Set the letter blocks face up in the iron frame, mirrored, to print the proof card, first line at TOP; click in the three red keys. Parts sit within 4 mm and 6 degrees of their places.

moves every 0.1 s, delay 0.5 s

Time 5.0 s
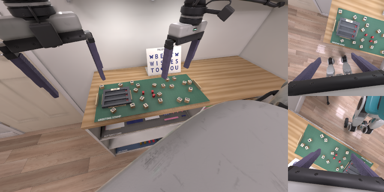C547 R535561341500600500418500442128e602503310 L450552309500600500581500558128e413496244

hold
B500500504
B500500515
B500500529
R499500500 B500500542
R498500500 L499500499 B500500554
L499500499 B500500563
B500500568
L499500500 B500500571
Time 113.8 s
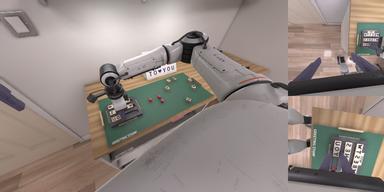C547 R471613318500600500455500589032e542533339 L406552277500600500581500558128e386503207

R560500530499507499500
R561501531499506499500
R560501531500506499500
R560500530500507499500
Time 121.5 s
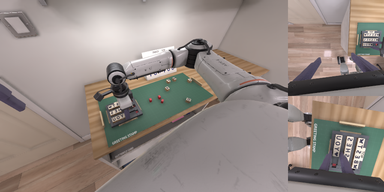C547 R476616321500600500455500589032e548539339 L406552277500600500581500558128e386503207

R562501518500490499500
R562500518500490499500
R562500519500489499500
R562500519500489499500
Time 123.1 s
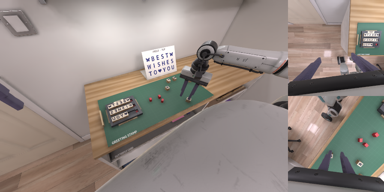C547 R566608349499600500416500554036e621537297 L406551277500600500581500558128e386502207

hold
hold
R500508500
R500514500
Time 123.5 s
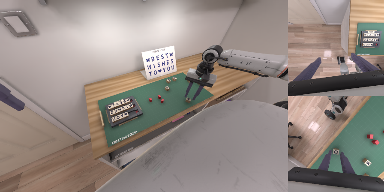C547 R571613350500600500414500551036e622537296 L406552277500600500581500558128e386502207

R500512500
R500506500501500500485
R500502500
hold
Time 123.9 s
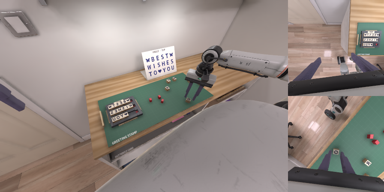C547 R571614350500600500414500551036e622537296 L406552277500600500581500558128e386503207

hold
hold
hold
R500497500500500501496
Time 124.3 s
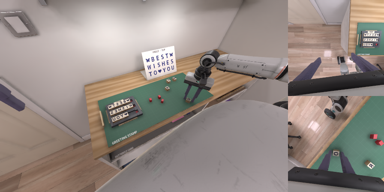C547 R571618350500600500414500551036e622537296 L406552277500600500581500558128e386503207

R500479500
R497463499500501500500
R482472494499503499500
R465491490499506499500
R452500487500509500500
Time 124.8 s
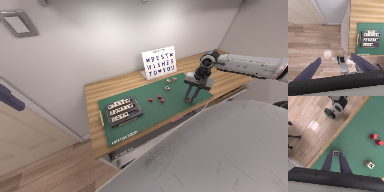C547 R571617350500600500414500551025e622537296 L406552277500600500581500558128e386503207

R445501484500510501500
R442500482500510501500
R441500483499510501500
R441500483499511501500e462498539 Le500500500
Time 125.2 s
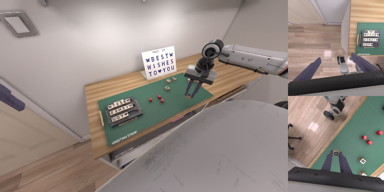C547 R563607348501600500417500555025e620537299 L406552277500600500581500558128e386503207

R442500483500511501500e457497538
R442499483501511501500e452496534
R442500483500511501500
R442500483500511501500
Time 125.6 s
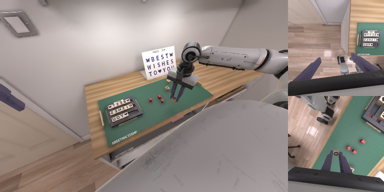C547 R538607341501600500426500568025e608537315 L406552277500600500581500558128e386503207

R442500483500510501500
R445500484500510501500
R451501486500509501500
R464503490500506501500e465500505
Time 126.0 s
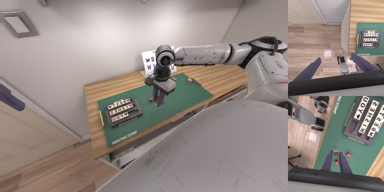C547 R512607333501600501439500579025e586535331 L406552277500600500581500558128e386503207

R477505494500504501500e479500502
R489504498e490501501
R497502499e498501499
R500501500e501499500
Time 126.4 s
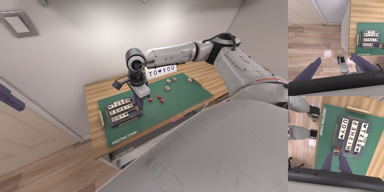C547 R488607326501600500451500587025e561536339 L406552277500600500581500558128e386503207

hold
hold
hold
R500507500
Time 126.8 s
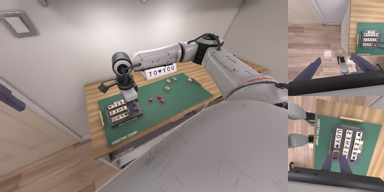C547 R481609324500600500454500589025e555536339 L406552277500600500581500558128e386503207

R500515500500501500500
R500516500
R499512500
R498508499
R498505499500500500510
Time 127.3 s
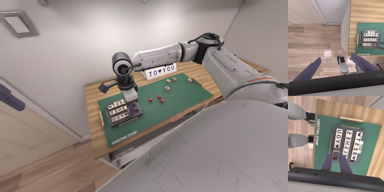C547 R482609324500600500454500589025e555537339 L406552277500600500581500558128e386503207

R499502500500500500507
hold
hold
hold
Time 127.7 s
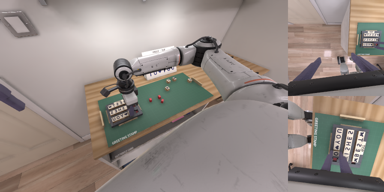C547 R481615324500600500455500589025e554539339 L406552277500600500581500558128e386503207

hold
R500485500
R502472502500502500504
R516479511500514500500
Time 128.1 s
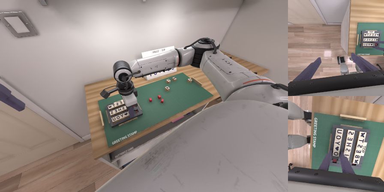C547 R481616324500600500455500589032e554540339 L406552277500600500581500558128e386503207

R532493522500528500500
R545500531500539500500
R552501536500545500500
R554501538500547500500
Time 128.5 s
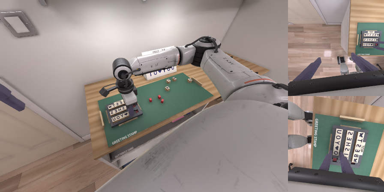C547 R481610324500600500456500590032e555537339 L406552277500600500581500558128e386503207

R554500538500548499500e546498482
R554500538500548499500e541498481
R554500538500547500500e536500481
R554500538500547499500e531500480
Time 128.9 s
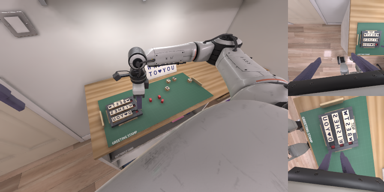C547 R499608337499600500510500599036e575537336 L406552277500600500581500558128e386503207

R554500538500548499500
R554500538500548499500
R554500538501547499500
R554500538501547499500
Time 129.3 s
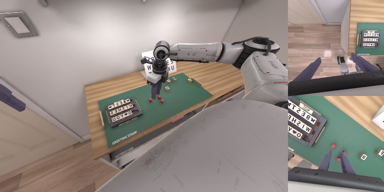C547 R523608354499600500575501567036e594537327 L406552277500600500581500558128e386503207

R554500539501547499500
R554500539501547499500
R553500538501547499500
R549500536501544499500
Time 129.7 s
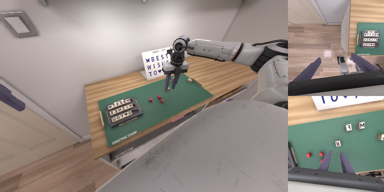C547 R548608371500600499600500499036e603537320 L406552277500600500581500558128e386503207

R544501533501540499500
R533509525501530499500e486499511 Le500501500
R521515516501519499500
R510510509501509499500
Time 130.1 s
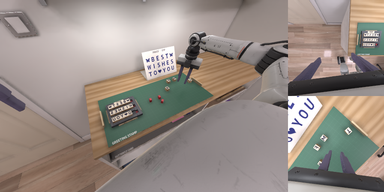C547 R572608388500600499573500432036e604537320 L406552277500600500581500558128e386503207

R502505504
R500501501
hold
R500500500
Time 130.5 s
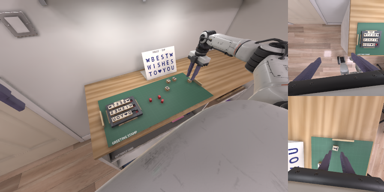C547 R587612398500600500534500406036e598537325 L406552277500600500581500558128e386503207

hold
hold
R500508500
R500514500
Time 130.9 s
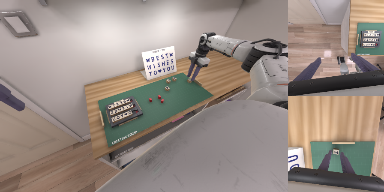C547 R588613399500600500532500405036e597538325 L406552277500600500581500558128e386503207

R500512501
R500507501500500500485
R499502500
hold
R500500500
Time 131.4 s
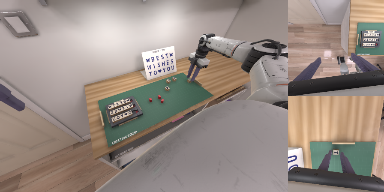C547 R588616399500600500532500405036e597539325 L406552277500600500581500558128e386503207

hold
hold
R500497500
R500479500
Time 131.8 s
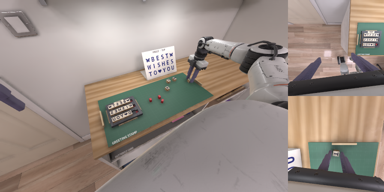C547 R588618399500600500532500405036e596539325 L406552277500600500581500558128e386503207

R497463498500498501500
R485472488500486500500
R470490478500472500500
R458500470499461500500
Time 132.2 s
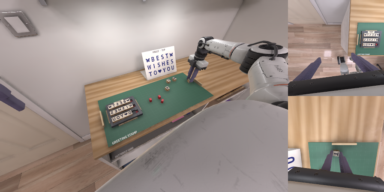C547 R588617399500600500532500405025e596539325 L406552277500600500581500558128e386503207

R451501465499455500500
R448500463499452500500
R448500462499451501500
R448501462498452501500
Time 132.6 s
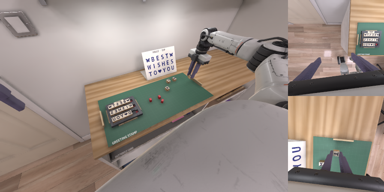C547 R581607395500600501552501414025e601536322 L406552277500600500581500558128e386503207

R448501462498452500500
R447501463499452500500e489498511
R447501463499452501500e485497513
R448501463499452501500e481498516
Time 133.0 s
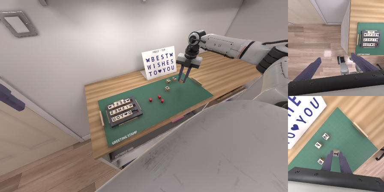C547 R559606379501600501595500469025e605537319 L406552277500600500581500558128e386503207

R448501463499452500500e475500519
R448500463499452500500e470500519
R449500463499452500500e466499520
R449500463499453501500e461498519 Le501499500
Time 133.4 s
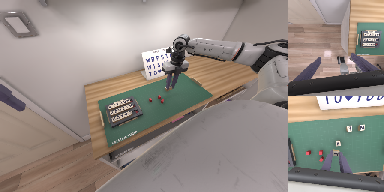C547 R536607362501600501591499541025e600537323 L406553277500600500581500558128e386503207

R449500463499453501500e456499518
R452500465499456501500e455499514
R457501469500460501500
R468503478500470500500
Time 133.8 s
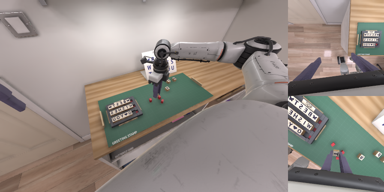C547 R513607346501600501539499592025e586536331 L406553277500600500581500558128e386503207

R479506486499481500500
R490505493499491501500
R497502498
hold
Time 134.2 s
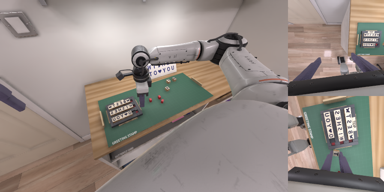C547 R492607330500600501472499596025e567535338 L406552277500600500581500558128e386502207

R500500500500500500500
hold
hold
R500508500
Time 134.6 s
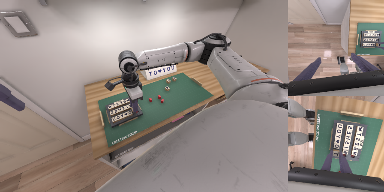C547 R486609326500600500455500589025e560536339 L406552277500600500581500558128e386502207

R500515500
R499514499
R498510499
R499508499
R499506500500500500510
R499504500500500500507
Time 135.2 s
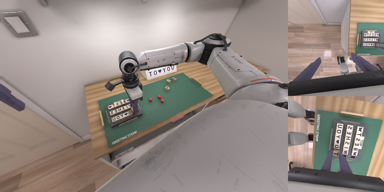C547 R486611326500600500455500589025e560538339 L406552277500600500581500558128e386502207

hold
hold
hold
hold
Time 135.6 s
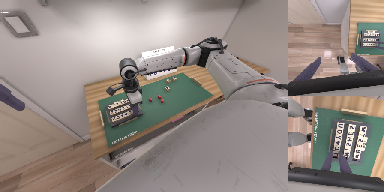C547 R486616326500600500455500589025e559540339 L406552277500600500581500558128e386502207

hold
hold
R500484500
R502472502
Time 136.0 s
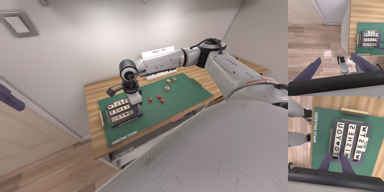C547 R486616326500600500455500589032e559540339 L406552277500600500581500558128e386502207

R513479512500503500500
R524494523500505500500
R534500531500507500500
R538500535500508500500e538498491
R538500535500507499500e534497490
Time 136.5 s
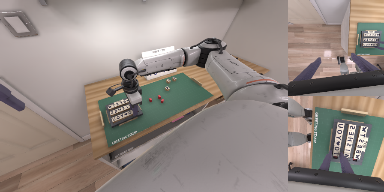C547 R486612326500600500455500589032e560537339 L406552277500600500581500558128e386502207

R534502533500507499500e528499491
R526509524500505499500e519502493
R517515515501503500500
R508511508501502500500
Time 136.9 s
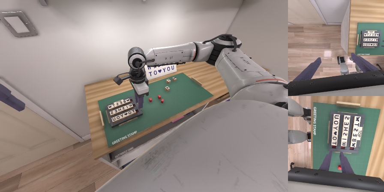C547 R497608337500600500463500593032e575536336 L406552277500600500581500558128e386502207

R502504502
R500501501
R500501500
hold
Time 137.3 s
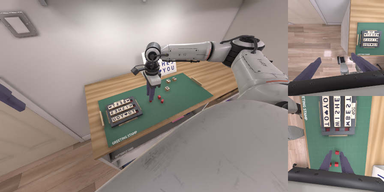C547 R511611349500600500471500596032e584537332 L406552277500600500581500558128e386502207

hold
hold
R499507499500499500500
R499513499
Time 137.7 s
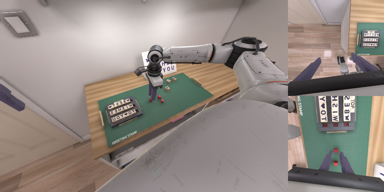C547 R512613351500600500472500596032e584537332 L406552277500600500581500558128e386502207

R499512500
R500507500500500500477
hold
hold
hold
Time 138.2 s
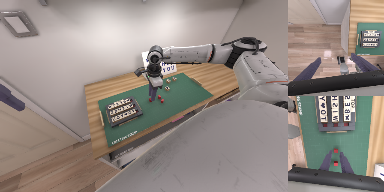C547 R512615350500600500471500596032e584538333 L406552277500600500581500558128e386502207

hold
hold
R499496500
R499479500
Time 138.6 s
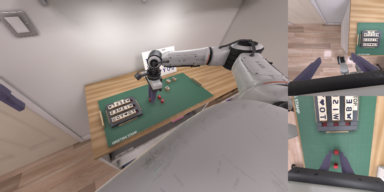C547 R512618350500600500471500596032e584539333 L406552277500600500581500558128e386502207

R497463500500499500500
R487472499500497500500
R473491497499495500500
R461500498499494499500
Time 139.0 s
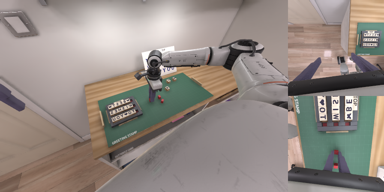C547 R512618350500600500471500596017e584539333 L406552277500600500581500558128e386502207

R455501497500493500500e457497512
R455500497501493501500
R460500498501494501500
R471504498500495500500
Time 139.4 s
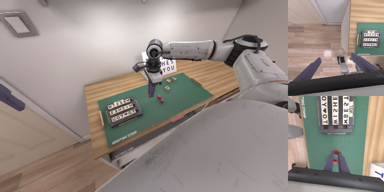C547 R507607350500600500468500595017e579536335 L406552277500600500581500558128e386502207

R481507499500496500500
R491505500
R497501500501500501500
hold
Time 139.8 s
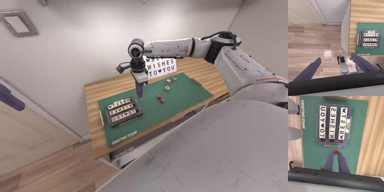C547 R488606349500600500459500591017e561535339 L406552277500600500581500558128e386502207

R500500500
hold
hold
R501508500
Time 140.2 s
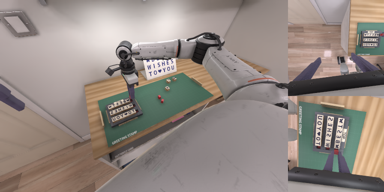C547 R481608348500600500455500589017e555536339 L406552277500600500581500558128e386502207

R501516500
R501516500
R500512500
R500512500
R500514500
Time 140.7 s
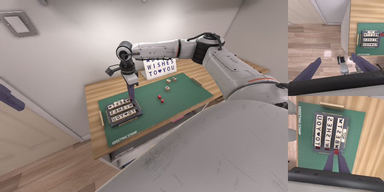C547 R481609348500600500455500589017e556537339 L406552277500600500581500558128e386502207

R500510500
R501510500
R501504500
R501499500
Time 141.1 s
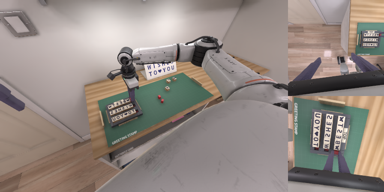C547 R481615348500600500455500589017e555539339 L406552277500600500581500558128e386502207

R501498500
hold
hold
hold
